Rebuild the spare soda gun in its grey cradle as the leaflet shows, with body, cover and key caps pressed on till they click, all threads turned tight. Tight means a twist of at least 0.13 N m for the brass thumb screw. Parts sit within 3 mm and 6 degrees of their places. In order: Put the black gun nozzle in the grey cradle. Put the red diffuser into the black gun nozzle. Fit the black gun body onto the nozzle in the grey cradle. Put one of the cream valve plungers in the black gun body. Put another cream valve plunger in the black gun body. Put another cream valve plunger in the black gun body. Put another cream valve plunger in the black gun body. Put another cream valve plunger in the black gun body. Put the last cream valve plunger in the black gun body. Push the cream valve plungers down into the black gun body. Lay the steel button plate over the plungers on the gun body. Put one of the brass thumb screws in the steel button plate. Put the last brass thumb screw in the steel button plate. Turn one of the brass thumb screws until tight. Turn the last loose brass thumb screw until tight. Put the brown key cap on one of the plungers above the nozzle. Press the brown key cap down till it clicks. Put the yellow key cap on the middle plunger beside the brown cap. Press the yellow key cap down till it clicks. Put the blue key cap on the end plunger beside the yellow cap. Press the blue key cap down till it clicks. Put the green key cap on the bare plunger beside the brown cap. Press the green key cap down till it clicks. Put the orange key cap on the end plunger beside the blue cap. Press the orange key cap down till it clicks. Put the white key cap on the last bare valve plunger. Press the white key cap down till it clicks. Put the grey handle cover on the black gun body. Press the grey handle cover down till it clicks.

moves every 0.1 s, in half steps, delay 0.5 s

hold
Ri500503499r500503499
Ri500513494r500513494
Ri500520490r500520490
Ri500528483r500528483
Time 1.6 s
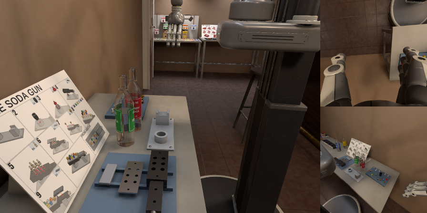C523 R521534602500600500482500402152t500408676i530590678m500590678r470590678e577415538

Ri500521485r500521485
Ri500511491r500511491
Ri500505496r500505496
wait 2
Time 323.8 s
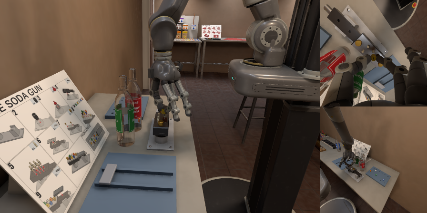C523 R502576436504600497567495426012t500482676i530594676m500517677r470594676e550425461

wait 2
R503502503
R507504506501500502500
R507506506
R505508504502500501500
R503510503502500501500
R499508502
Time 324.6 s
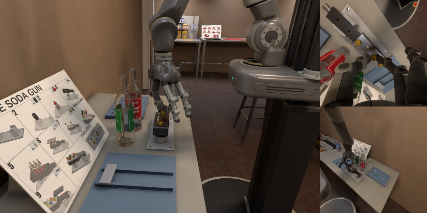C523 R502577436504600496567495426012t500482676i530594676m500517677r470594676e549425461

R500506500
R500506500
R500508500
R500506500
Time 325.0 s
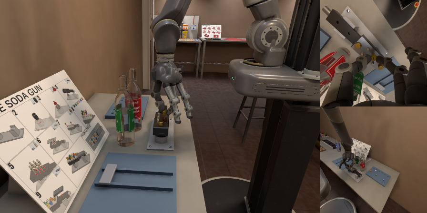C523 R503578437503600497567496426012t500482676i530594676m500517677r470594676e549425460

hold
hold
R500500500
hold
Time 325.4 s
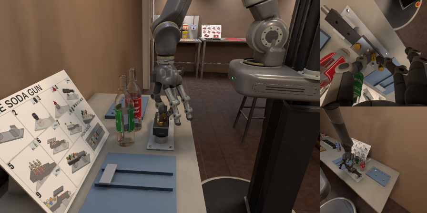C523 R503580438502600498567497426012t500482676i530594676m500517677r470594676e548426460

hold
Rt500504499m500495499
Rt500501500m500499500
Rt500498500m500501500
Rt500497500m500502500
Rt500496499m500503499
Rt500495500i500502499m500504500r500502499
Ri500514493m500503500r500513494
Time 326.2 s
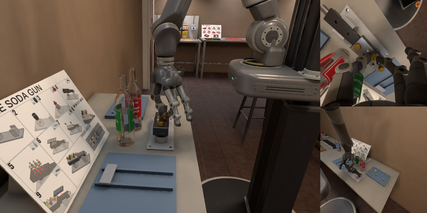C523 R503581438502600498567497426012t500482676i530594676m500517677r470594676e547426460

Ri500517491r500520489
R500498500i500516490m500501500
R500494500t500499500i500516489m500501500r500515490
R499486502i500513490r500511492
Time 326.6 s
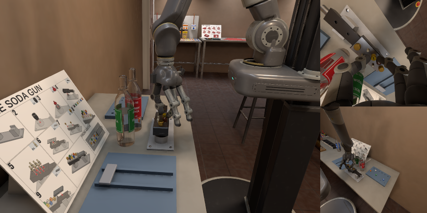C523 R503581438502600498567497426017t500479676i530594676m500520678r470594676e547426460

R499480502i500510492r500509493
R494482507505500505500
R486490515510500509500r500503497
R486500515512500510500
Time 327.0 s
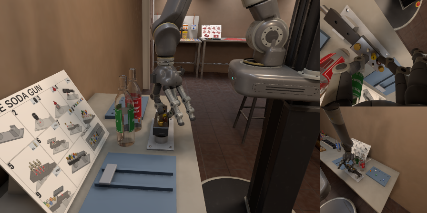C523 R503580438502600498567497426024t500475676i530610668m500522678r470611667e547426460

R491506510509500507500
R499508504
R499512502501500502500
R500512500r500501500
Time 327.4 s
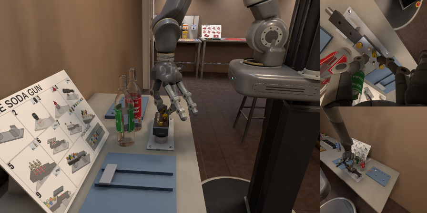C523 R502577438500600499567499426025t500475676i530623658m500523678r470623659e551424460

R502510499
R500510500m500502501
Rm500503502
Rm500504503
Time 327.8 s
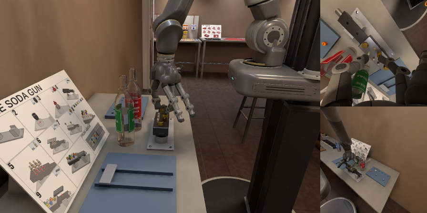C523 R500577441496600505567506426025t500475676i530624657m500523678r470624657e551424456

Rm500505503
Rm500506503
R499500502t500496500m500511504
R499492502m500513504
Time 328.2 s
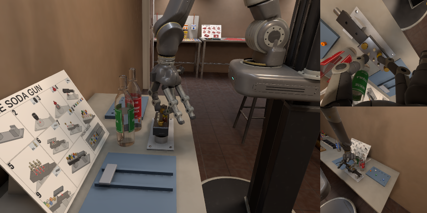C523 R500579440495600505567507426022t500475676i530624657m500521676r470625657e550425456

R504488509m500512503
R506486522500502500500m500509501
R503490549500504500500m500499499
R497498578499510498500m500495498
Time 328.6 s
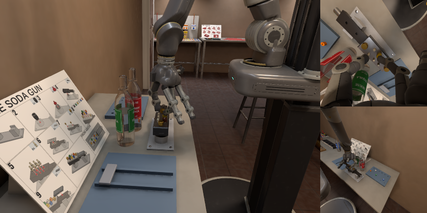C523 R500579441495600505567507426022t500475676i530624657m500520676r470625657e550425456

R492508595497516497500e493504533
R484512601497524497500m500496499e485508537
R478512602499528498500
R473514603498528499500
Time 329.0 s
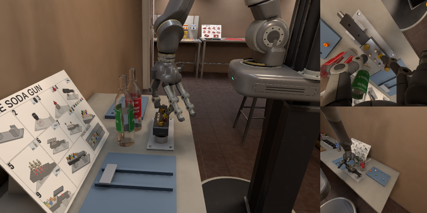C523 R501577442495600505567507426037t500471676i530624657m500532680r470625657e553424457

R468516601496528499500
R464514600496530499500
R460514599496530499500
R459516596498528499500
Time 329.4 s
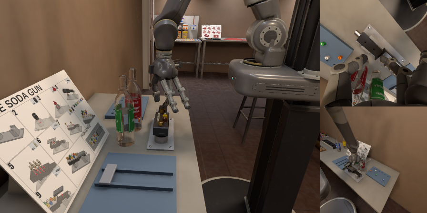C523 R499578463497600503557504418034t500471676i530624657m500528678r470625657e552424465

R457516596498528499500
R455516593496530499500
R453518593496530499500
R451520592498528501500
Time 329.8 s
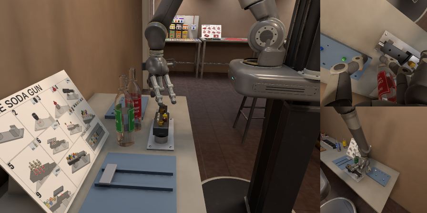C523 R493581482499600501541501409033t500471676i530624657m500527678r470625657e546429477

R451522588498522501500
R452522582498516501500
R459524572499512502500
R470524556
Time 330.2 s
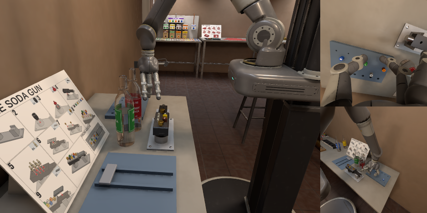C523 R482585506501600497516497401033t500471676i530624657m500527678r470625657e539438489

R480520536
R489514518
R496508507
hold
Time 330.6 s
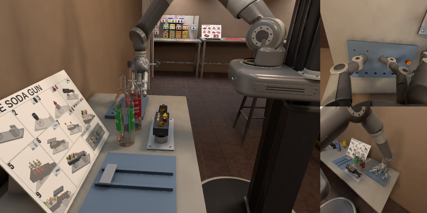C523 R471590526501600494498494400033t500471676i530624657m500527678r470625657e533449501

hold
hold
hold
hold
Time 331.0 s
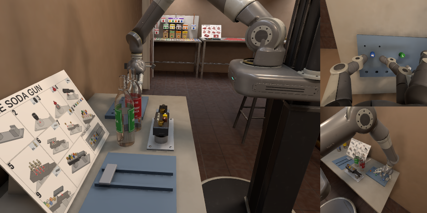C523 R466594535500600494495494400033t500471676i530624657m500527678r470625657e529457505

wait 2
R499510498t500505500m500495500
R498520499
R498522499t500505500m500495500
R498518499t500505500m500495500e488512499
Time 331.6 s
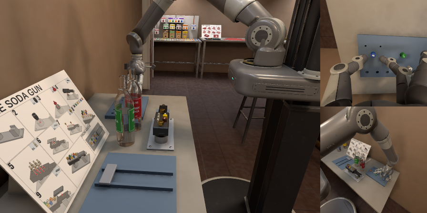C523 R466594535500600495496495400033t500471676i530624657m500527678r470625657e529457506

R498514499t500505500m500495500
R500508500500500500500t500505500m500495500
R501504502t500505500m500495500
Rt500505500m500495500
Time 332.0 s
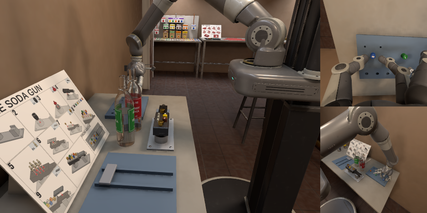C523 R466597535500600495495495400025t500474676i530624657m500523678r470625657e528458506

Rt500501499m500496498r500499501
Rt500504498i500496504m500492496r500497503
Rt500506497i500493506m500488495r500492507
Rt500507497i500493506r500491507
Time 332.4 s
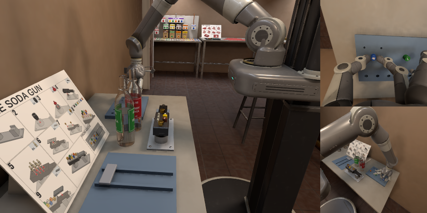C523 R466600535500600495495495400015t500480676i530624657m500518678r470625657e527460506

Ri500492506r500491507
R500496500i500492506r500492506
R499490498i500492506r500492505
R499478489500502500500t500507498i500492505r500492505
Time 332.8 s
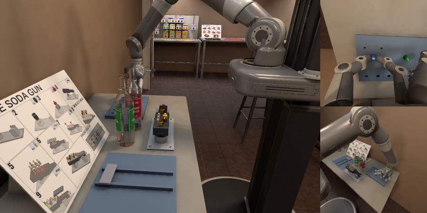C523 R466600535500600495495495400013t500480676i530623659m500516678r470623658e527460506

R500470477500508500500i500492505r500493504
R508466457500526500500r500492504
R517464440500544500500i500494504r500493504
R525468439500556500500r500493503
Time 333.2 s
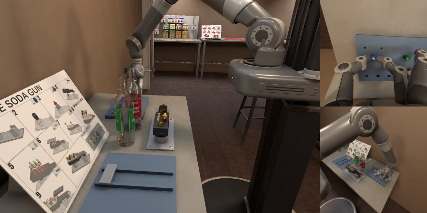C523 R466600535500600495495495400012t500481675i530613667m500516678r470612667e527460506

R528478444498566499500i500497501r500494503
R529484454499570498500i500500499
R528486458501568498500i500500499r500497501
R526488458500568500500i500497501
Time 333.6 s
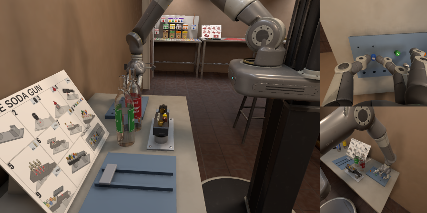C523 R466594530499600495486494401012t500481676i530605672m500516678r470604672e528454502

R528488458498568499500i500494503
R528488460499568498500e506476441
R528490458501568498500
R527490456501568498500
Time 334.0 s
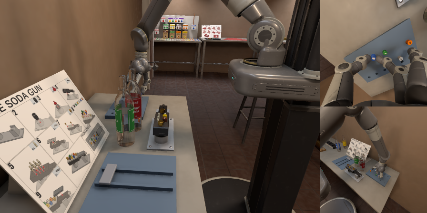C523 R473588517496600496436495424012t500481676i530601674m500516678r470596676e531444490

R528490458500568500500
R528490460500568500500
R528492458501568498500
R527492456499568498500
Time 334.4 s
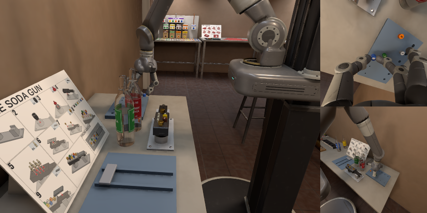C523 R479585507495600498406495467012t500481676i530596676m500516678r470594676e533438478

R524492457500568500500
R524490457500568500500
R525492455500568500500
R523492455501568498500
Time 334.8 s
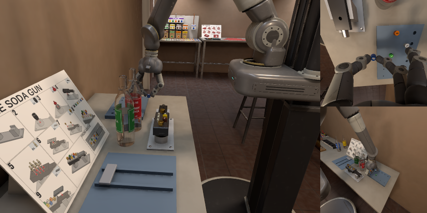C523 R486583498495600501402495520012t500481676i530595676m500516678r470594676e536434466

R523492456501568498500e514500435
R521492454500568500500e518500436
R521494454500568500500e519502439
R521494454500570500500e519504441
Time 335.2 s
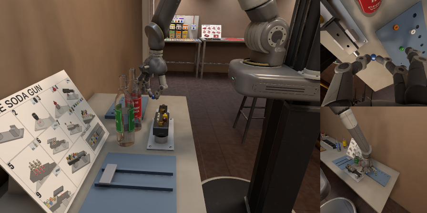C523 R491582489496600503422495562012t500481676i530595676m500516678r470594676e539431454

R519494453498570499500e521506441
R517492453500568500500e521508439
R515492452501568498500e523510440
R515492448501568498500e527512439
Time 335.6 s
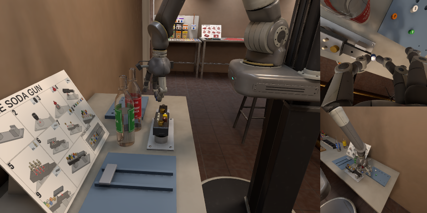C523 R496579478498600505471495595012t500481676i530595676m500516678r470594676e543431440

R514494442500566500500e532514436
R513492431500560500500e539514436
R513494423498550499500e542514439
R507496429498530499500e538512453
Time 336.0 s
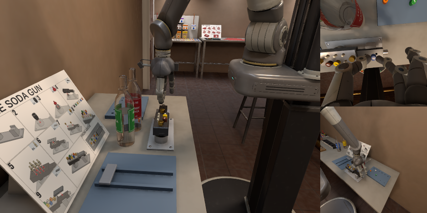C523 R501578467501600505524495597012t500481676i530595676m500516678r470594676e548432427

R503500445500512500500e528508468
R499504466
R499506483
hold
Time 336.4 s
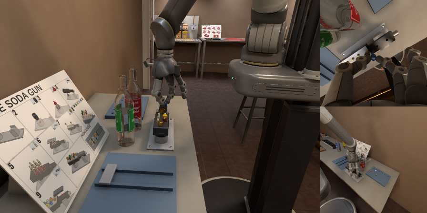C523 R504576453503600504567495574012t500481676i530595676m500516678r470594676e555435412

hold
hold
hold
R500500500500502500500
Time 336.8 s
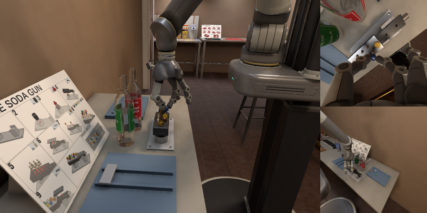C523 R505576443504600504574495567012t500481676i530595676m500516678r470594676e562437404

hold
hold
R498502506498500501500
R495504509
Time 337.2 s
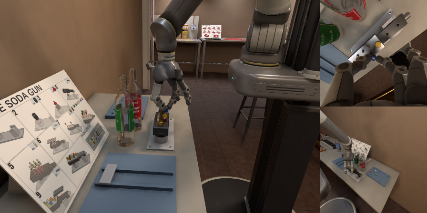C523 R504577442504600504574495567012t500481676i530595676m500516678r470594676e562437404

R495506509499500502500
R498510506499500502500
R501510502
R499508502
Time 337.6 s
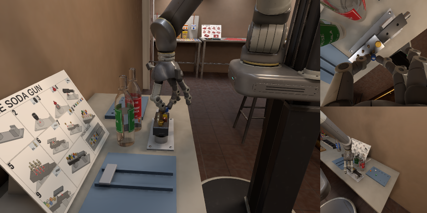C523 R504577442504600503574495567012t500481676i530595676m500516678r470594676e562437404

R499506502
R500506500
R500506500
R500506500
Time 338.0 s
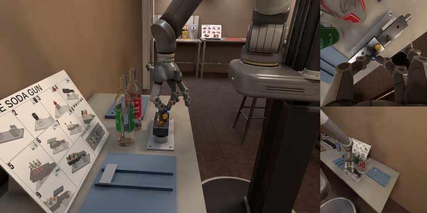C523 R504578444502600502574497567012t500481676i530595676m500516678r470594676e559437405

hold
hold
R500500500
hold
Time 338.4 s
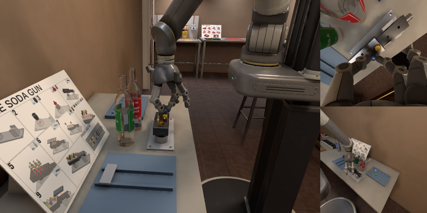C523 R504580444502600502574497567012t500481676i530595676m500516678r470594676e558438405

hold
Rt500506498m500492498
Rt500502499m500497499
Rt500499500m500501500
Rt500497500m500502499
Rt500496500m500503499
Rt500495500m500504500
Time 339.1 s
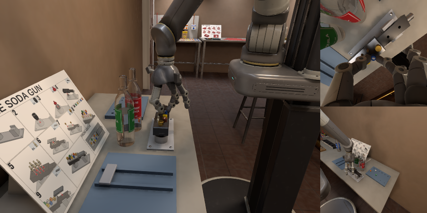C523 R504581444502600502574497567012t500481676i530595676m500516678r470594676e557439405

Ri500514492m500504500r500514493
Ri500517491r500517491
R500498500i500517490m500502500r500521488
R500494500i500516489r500517488
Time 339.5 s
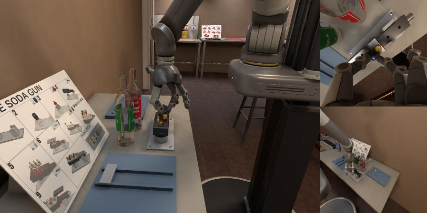C523 R504581444502600502574497567015t500480676i530595676m500518678r470594676e557439405

R500490500i500512491r500512490
R500484500i500509492
R497480497497500503500
R488486490492500508500i500503497r500505496
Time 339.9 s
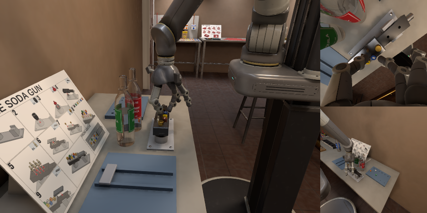C523 R504581444502600502574497567024t500475676i530606671m500522677r470605671e557439405

R483496487489500509500
R486502490493500509500
R493506494496500505500r500504496
R499510498497500503500i500505496
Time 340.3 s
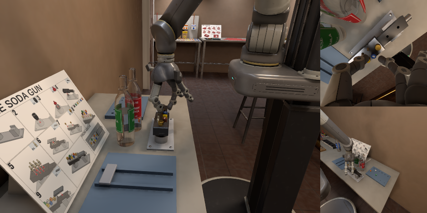C523 R503578444502600502574497567025t500475676i530621660m500523678r470618663e559437406

R500512500
R500512500i500503497r500504496
R500508500m500501501r500503497
R500506500
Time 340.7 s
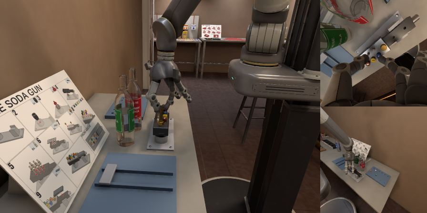C523 R500577441496600496574506567025t500475676i530621660m500523678r470622659e560434410

Rm500503502
Rr500503497
Rm500504503
Rt500496500m500509503r500503497
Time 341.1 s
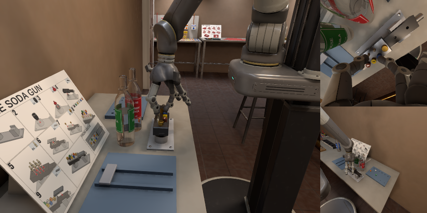C523 R500579441495600495574507567023t500475676i530625657m500521676r470621660e558434411

R500496500m500510503r500503497
R499490502m500510503r500503497
R502486515m500508502r500503497
R505486533500500500500m500500499
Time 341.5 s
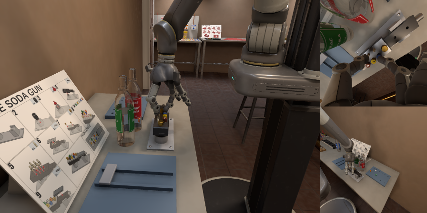C523 R500579441495600495574507567023t500475676i530625657m500521676r470619662e558435411

R511494559501500498500m500497499
R510500582501502498500m500496499
R507506593503504497500m500497499
R502510598505504495500
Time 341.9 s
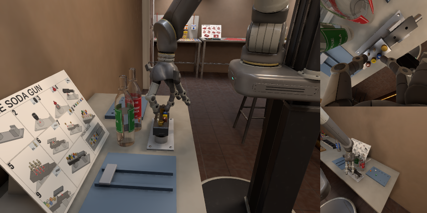C523 R500578442495600495574507567035t500471676i530625657m500530680r470617664e559434411

R490514595
R476518593503504497500
R459520588505504495500r500506495
R443522578505504495500
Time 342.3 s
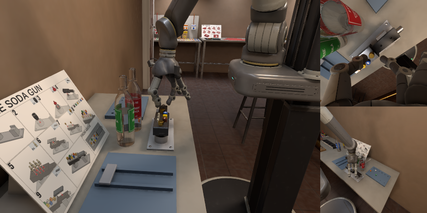C523 R502577456496600496575506566034t500471676i530625657m500528679r470616665e555432417

R434524567503504497500
R428524565503504497500r500505496
R425524560505504497500r500505496
R424526556505504497500r500505496
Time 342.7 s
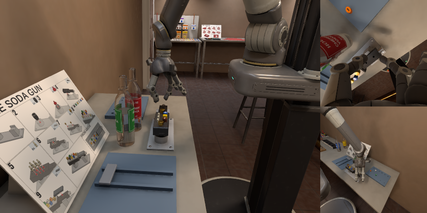C523 R499580478499600498577502564033t500471676i530625657m500527678r470616665e541436425

R429526555r500504496
R437526553502502501500
R451524542502502501500r500503497
R465520530
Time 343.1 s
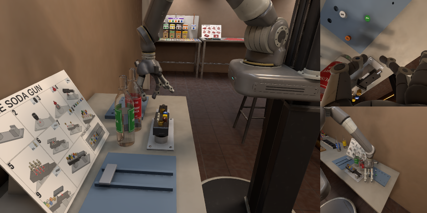C523 R484586493503600501579497562033t500471676i530625657m500527678r470620661e525449430

R481514517
R491508510r500504496
hold
Rr500504496
